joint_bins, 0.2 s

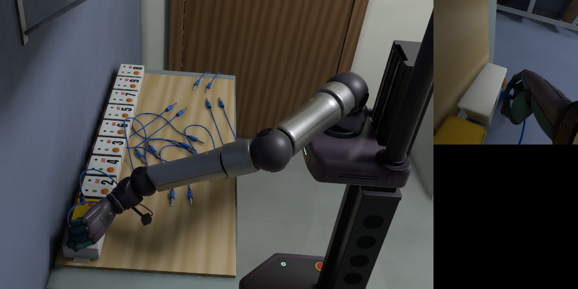R joints -51 91 -58 63 -14 -46 -4, 763 347 71, 90 3 -43, -1 100 4, 2, tips 14 35 106, 19 59 109, 7 45 63, -10 43 56, -22 42 51. Torso joints 790. Base. Camera 439 1262 1111, -2 -79 -61, -100 -3 7

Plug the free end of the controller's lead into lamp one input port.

128 128 128 129 128 127 128 25 128 124 128 127 133 128 128 128 130 128 127 129 128 128 128 128 128 128 128
